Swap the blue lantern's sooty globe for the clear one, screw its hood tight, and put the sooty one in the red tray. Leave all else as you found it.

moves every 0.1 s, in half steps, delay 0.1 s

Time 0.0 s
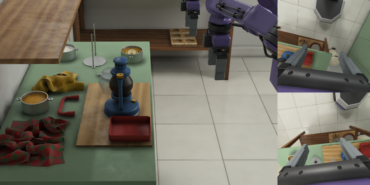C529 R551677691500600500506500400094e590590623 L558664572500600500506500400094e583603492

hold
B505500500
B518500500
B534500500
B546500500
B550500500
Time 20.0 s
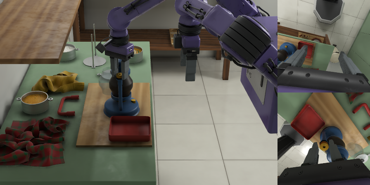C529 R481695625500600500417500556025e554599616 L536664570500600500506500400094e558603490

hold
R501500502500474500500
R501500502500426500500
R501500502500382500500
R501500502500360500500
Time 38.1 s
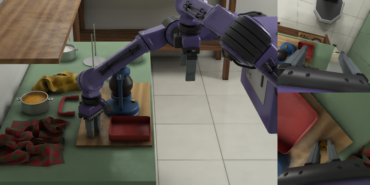C529 R457741599500600500443500418023e530648618 L536664570500600500506500400094e558603490

R500502500500500500514
hold
hold
hold
R500482500500502500500
R501454502500510500500
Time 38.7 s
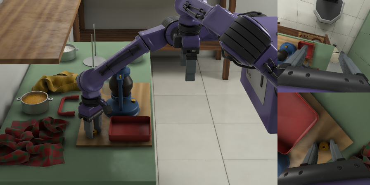C529 R457741599500600500443500418037e530649618 L536664570500600500506500400094e558603490

R500420504500524500500
R503394505500544500500
R506374513500560500500e518406510
R510364520500570500500e524402515
R515362533499574498497e533402517
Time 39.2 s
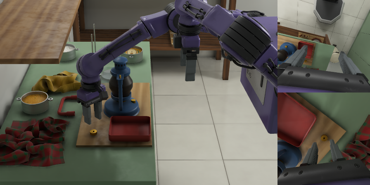C529 R457724600499600500425500433037e532634619 L536664570500600500506500400094e558603490

R519364545499576498500e539404515
R526372562499576498500e545408521
R534382578501576497500
R542400594501576497500
R547418610501576497500
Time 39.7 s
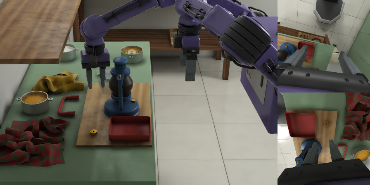C529 R461697609499600500402499480034e541612623 L536664570500600500506500400094e558603490

R551438622500576500500
R555458629500576500500
R556476631502574499500
R555492629501572497500
R547502617501566497500
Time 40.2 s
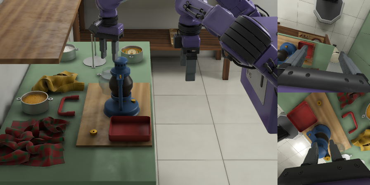C529 R473681638499600500410499543034e552598631 L536664571500600500506500400094e558603490

R541508600501556497500
R529508570502540499500
R518504539
hold
hold
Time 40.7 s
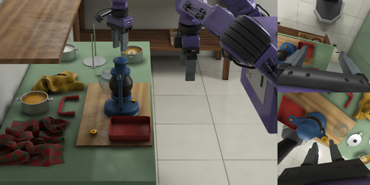C529 R481682658500600500432500574034e556595636 L536664571500600500506500400094e558603490

R499500498500500500500
hold
R500514500
R500536500
R500554500
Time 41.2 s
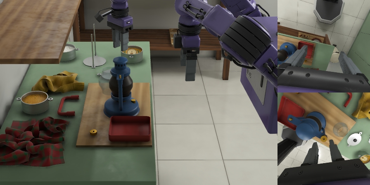C529 R481682658500600500433500574034e556596636 L536664571500600500506500400094e558603490

R500560500
R500554500
R500544500
R502530499
hold
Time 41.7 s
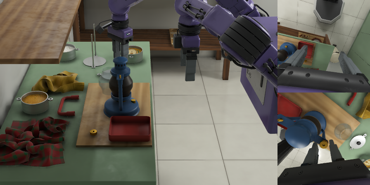C529 R481693658500600500433500574034e552599636 L536664571500600500506500400094e558603490

hold
hold
R500498500500500500466
hold
hold
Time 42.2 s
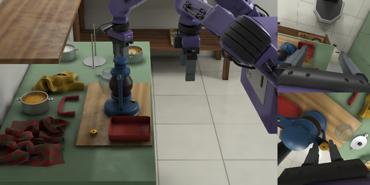C529 R481696658500600500433500574023e551600636 L536664570500600500506500400094e558603490

hold
R500500500
R500504500
R500506500500496500500
R500508500500474500500
R500508500500452500500e505500526
R500508500500454500500
hold
